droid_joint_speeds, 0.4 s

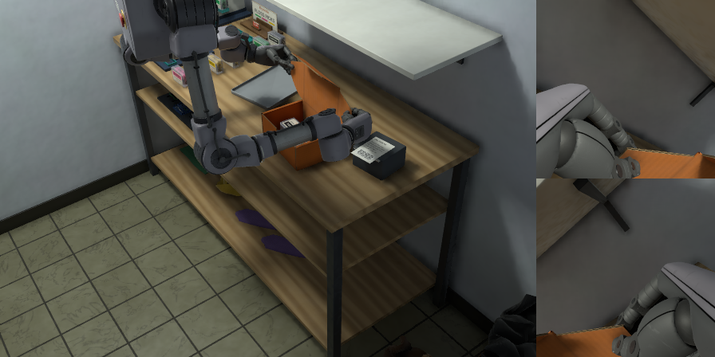R joints -6 13 99 82 -42 8, 485 -148 193, 17 95 -26, 98 -17 0, 0, tips 14 41 124, 21 52 126, 5 53 125, -11 54 123, -29 49 109. L joints -17 18 108 81 -28 14, 449 193 194, 35 -90 -26, -93 -36 0, 0, tips 15 -39 123, 21 -51 125, 5 -51 125, -11 -52 121, -28 -48 109. Torso joints 595. Base. Camera -238 -1514 1205, 25 74 -63, 93 -36 -6

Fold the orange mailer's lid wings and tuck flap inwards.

[-0.37, -0.30, 0.37, -0.62, 0.43, 0.37, 1.00, 0.000, 0.000, 0.000, 0.000, -0.003, 0.000, 0.000, -0.003, 0.002, 0.003, -0.004, 0.000, -0.001, -0.003, 0.000, -0.28, -0.44, 0.24, -0.82, 0.33, 0.42, 1.00, 0.000, 0.000, 0.000, 0.000, 0.000, 0.000, 0.000, 0.000, 0.000, 0.000, 0.000, 0.000, 0.000, 0.000, 0.000, 0.000, 0.000, 0.000, 0.000]
